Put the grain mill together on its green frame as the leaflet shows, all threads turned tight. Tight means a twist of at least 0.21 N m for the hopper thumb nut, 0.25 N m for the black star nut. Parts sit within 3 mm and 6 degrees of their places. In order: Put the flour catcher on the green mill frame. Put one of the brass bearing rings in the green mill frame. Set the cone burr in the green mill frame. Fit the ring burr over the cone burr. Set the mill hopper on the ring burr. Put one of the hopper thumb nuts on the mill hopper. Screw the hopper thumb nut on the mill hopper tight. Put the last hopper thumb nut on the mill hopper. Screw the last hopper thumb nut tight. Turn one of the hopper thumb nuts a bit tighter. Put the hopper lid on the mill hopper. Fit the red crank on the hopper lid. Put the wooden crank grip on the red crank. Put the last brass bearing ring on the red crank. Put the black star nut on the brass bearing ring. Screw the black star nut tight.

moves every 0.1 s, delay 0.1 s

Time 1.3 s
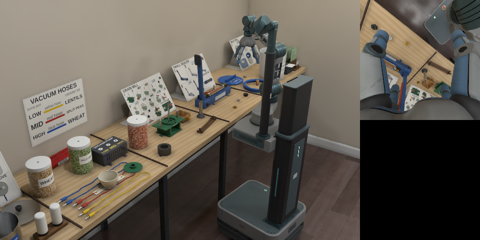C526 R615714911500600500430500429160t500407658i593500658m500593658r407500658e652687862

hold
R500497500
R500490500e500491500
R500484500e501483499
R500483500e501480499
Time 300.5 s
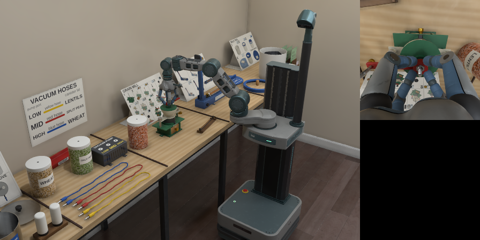C526 R480765846500600500402500483027t500479656i523500657m500525657r476500657e547699821

Rt501513494m504481491
Rt501513494m504481491
R500500500500499500500t501513494m504481491
R500500500500496500500t501513494m504481491
R500500500500495500500t500508497i491500497m503488495r510500496
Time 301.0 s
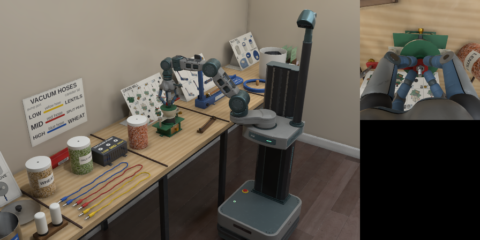C526 R480765846500600500402500480027t500479656i523500657m500525657r476500657e547698821

Rt500501499i499500499m500498499r502500499
R500500500500499500500t500498500i502500500m500502500r498500500
Rt500496500i504500500m500504500r496500500
Rt500492500i508500500m500508500r492500500
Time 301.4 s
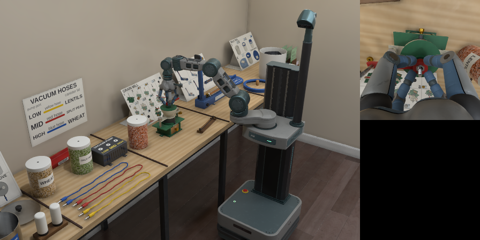C526 R480765846500600500403500478032t500476657i525500657m500527657r474500657e547698821

Rt500487500i511500500m500511500r489500500
Rt500490500m500507500r492500500
Rt500495500m500503500r496500500
hold
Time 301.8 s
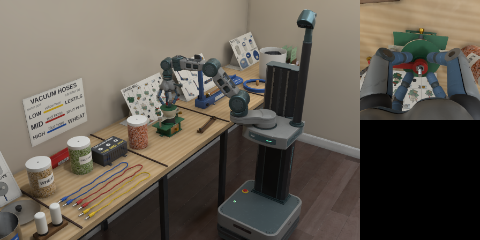C526 R480765846500600500403500478052t500464657i535500657m500536657r465500657e547698821

hold
R500496499
R500486499
R502475501m500499500r501500500
R507466505500499500500t500503499i494500498m500494498r507500498
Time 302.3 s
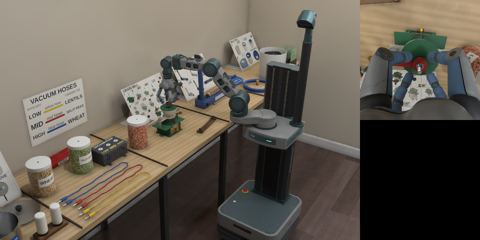C526 R480760846500600500403500478052t500464657i536500657m500535657r465500657e547698821

R517466512500498500500t500499500i499500500m500499500r501500500e514488509
R533476523500496500500t500504499i493500498m500493498r507500498e531478515
R547489532500495500500t500498501i502500501m500501501r499500501e541473516
R553496536500495500500t500504499i495500498m500494498r507500498
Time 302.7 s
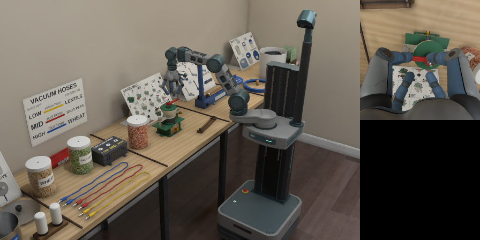C526 R492750855500600500404500473045t500466656i531500656m500531656r470500656e559690826

R553499536500494500500t500498501i502500501m500502501r499500501
R553500535500494499500t500504499i494500499m500494499r506500498
R553500536500495499500t500499501i502500501m500502501r498500501
R553499536500495499500t500504499i495500499m500494498r505500498
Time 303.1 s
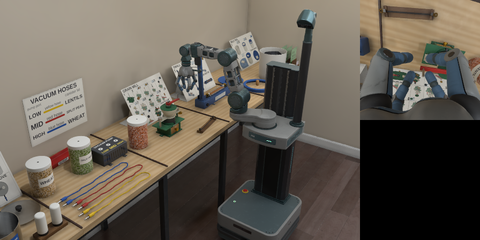C526 R515750870499600500406499465041t500468656i529500656m500528656r472500656e574684829

R553499536500494499500t500500501i503500502m500504502r495500502
R552500536500494499500
R551501537500495499500m500505502
R550502539500495500500
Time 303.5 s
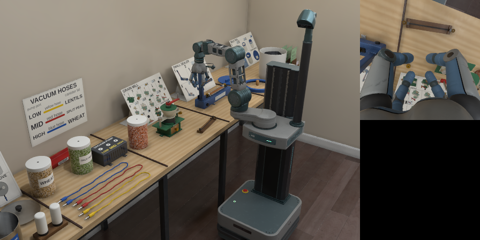C526 R537750886500600500410500457044t500468657i532500657m500531658r469500657e585682832

R548505542500495500500r499500500
R545508545500495499500
R541510547500494499500
R539511548501494500500
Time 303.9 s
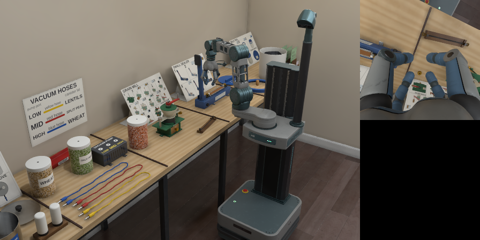C526 R556753904500600499414499450045t500468657i532500658m500532658r468500658e590682841

R539512549501494500500
R539513549500495500500
R538512549500495500500
R539512549501495500500
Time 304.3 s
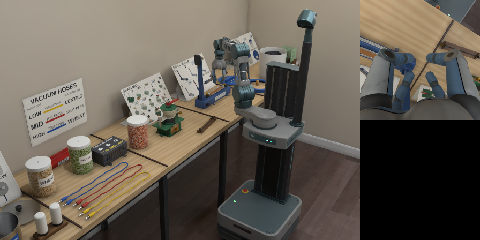C526 R572758925499600499418499443045t500468657i532500658m500532658r468500658e595684858

R538512548501494500500
R537512547501495500500
R534511544501495500500
R529509536501496500500
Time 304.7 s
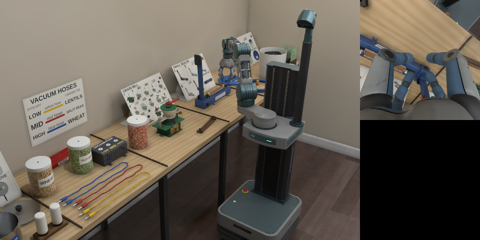C526 R588763945500600499423499436045t500468657i532500658m500532658r468500658e601690875

R521506525501497500500
R509503512
R502500503
hold
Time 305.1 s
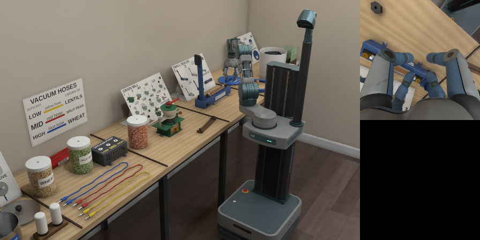C526 R594765952499600500425499434045t500468657i532500658m500532658r468500658e604693881

hold
hold
B497500500
B490500500
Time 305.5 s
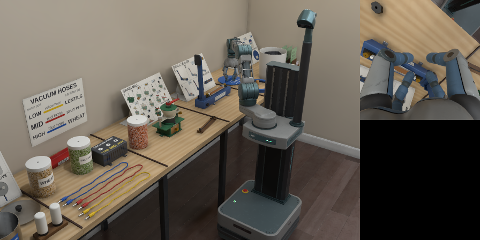C526 R594764952500600500425500434045t500468657i532500658m500532658r468500658e604693881

B481500500
R501501501 B472500501
B464500501
B458500502
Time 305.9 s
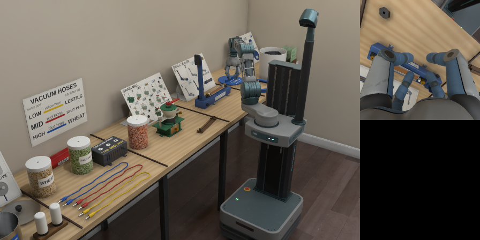C526 R600764961500600500425500434045t500468657i532500658m500532658r468500658e611693890

B451500502
B445500502
B440500502
B436500502
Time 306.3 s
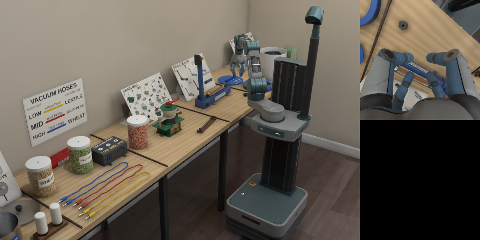C526 R614764980500600500425500434045t500468657i532500658m500532658r468500658e625693908

B433500502
B432500502
B431500502
B431500503
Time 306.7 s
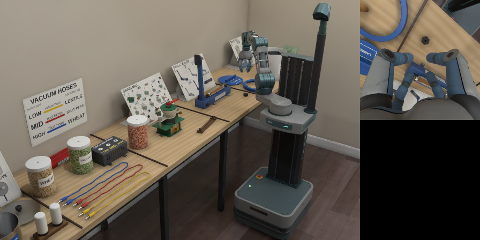C526 R632764999500600500425500433045t500468657i532500658m500532658r468500658e643693932

B432500503
B434500502
B438500502
B443500502
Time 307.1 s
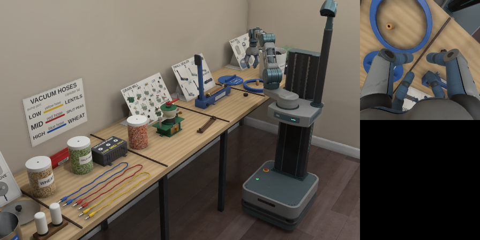C526 R649765999499600500426500433045t500468657i532500658m500532658r468500658e660693955

B448500502
B454500501
B461500501
B469500501
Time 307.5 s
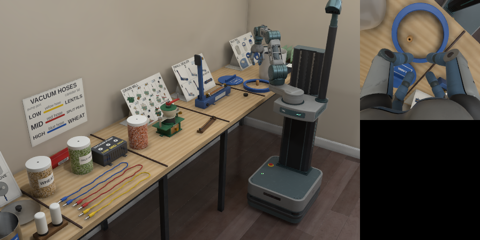C526 R661765999499600500426499433045t500468657i532500658m500532658r468500658e672693971

B477500501
B486500501
B494500500
hold
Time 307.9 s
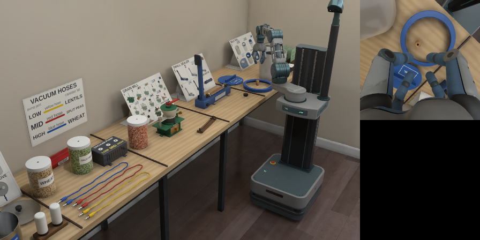C526 R664765999499600500426499432045t500468657i532500658m500532658r468500658e676693977

hold
hold
R501508500 B500500500
R501517500
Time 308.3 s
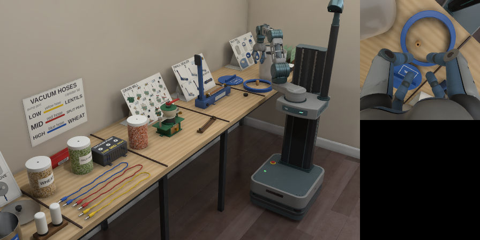C526 R664766999499600500426500432045t500468657i532500658m500532658r468500658e676693977

R501525500
R501530501
R502536501
R502539501
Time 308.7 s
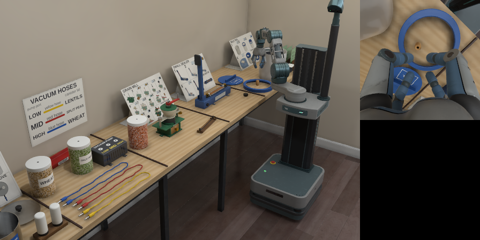C526 R665778999500600500426500432045t500468657i532500658m500532658r468500658e675695979

R501536500
R501528500
R501515500
R500505500500501499500
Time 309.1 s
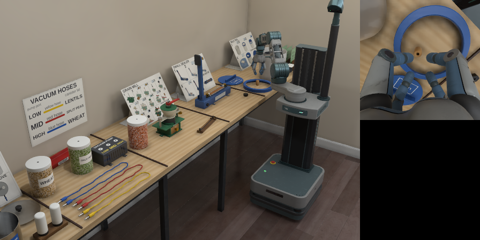C526 R665790999500600500426499432045t500468657i532500658m500532658r468500658e675698982

hold
R499500500500500500500
hold
hold
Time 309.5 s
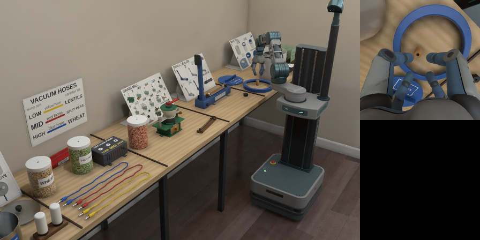C526 R665790999500600500426500433045t500468657i532500658m500532658r468500658e675698982

R502512501
R503525503
R503533504
R502533503501500500500
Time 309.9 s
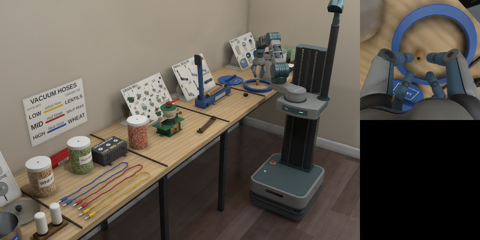C526 R666799999500600499426500433045t500468657i532500658m500532658r468500658e675702985

R501529501
R501524500
R500518500
R500512500
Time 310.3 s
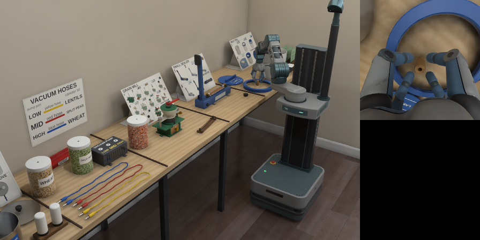C526 R666810999500600500426500433045t500468657i532500658m500532658r468500658e674706989

R500506499
R500502499
hold
Rt500505500i494500500m500495500r505500500
hold
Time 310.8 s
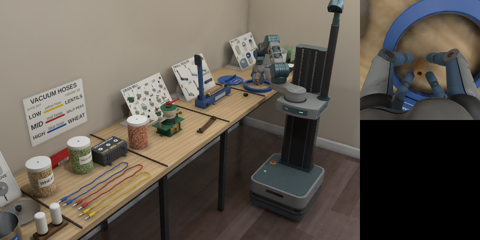C526 R666811999500600500426500433045t500468657i532500658m500532658r468500658e674707989

Rt500505500m500494500r505500500
Rt500505500i494500500m500494500r505500500
Rt500505500i494500500m500494500r505500500
Rt500505500i494500500m500494500r505500500
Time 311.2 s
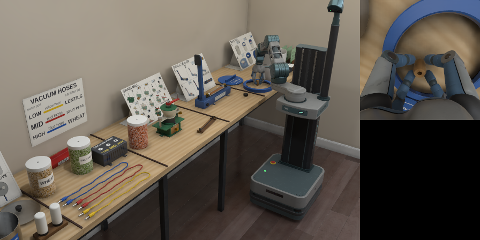C526 R666811999500600500426500433031t500475657i525500658m500525658r474500658e674707989

Rt500505500i494500500m500494500r505500500
Rt500505500i494500500m500494500r505500500
Rt500501500i499500500m500499500r501500500
Rt500504498i493500497m500493497r506500497
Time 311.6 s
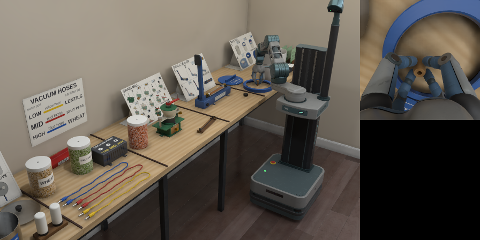C526 R666811999500600500426500433022t500479658i520500659m500521659r478500658e674707989

Rt500507496i488500493m500487493r512500494
Rt500510495i484500491m500484491r516500492
hold
hold
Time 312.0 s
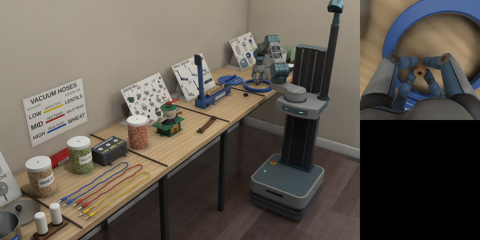C526 R666811999500600500426500433020t500480657i518500657m500519657r479500657e674707989

R500489500500505500500i486500493
R500477500500510500500
R500465500500515500500
R500456500500519500500
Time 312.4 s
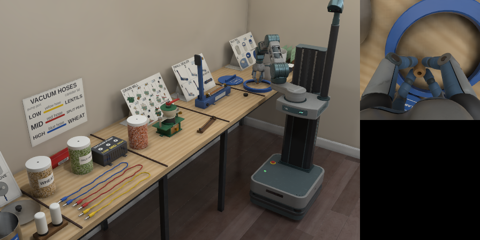C526 R666805999500600501420500440020t500480657i518500657m500519657r479500657e674703986

R500446500500524500500
R500440500499527500500
R500437500499528500500
R500437500499527500500
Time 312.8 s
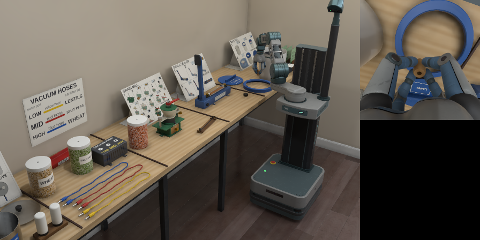C526 R666782999500600501404500472020t500480657i518500657m500519657r479500657e675697979

R500439500500527500500
R500442500500526500500
R500451500499522500500
R500462500499517500500
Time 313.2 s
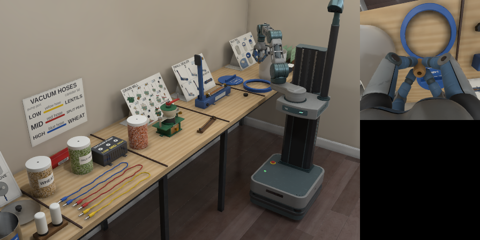C526 R666757999500600501400500510020t500480657i518500657m500519657r479500657e675695978

R500479500499509500500
Re500504503
R500499500500500500500
hold
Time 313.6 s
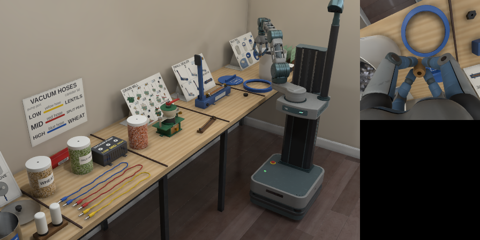C526 R666749999500600500402500521020t500480657i518500657m500519657r479500657e675695978

R500500500
hold
B501500500
B505500500
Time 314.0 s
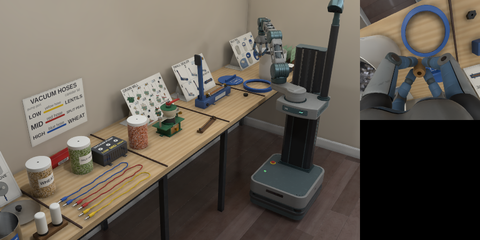C526 R666749999500600500402500521020t500480657i518500657m500519657r479500657e675695978

B511500500
B517500500
B523500500
B529500499
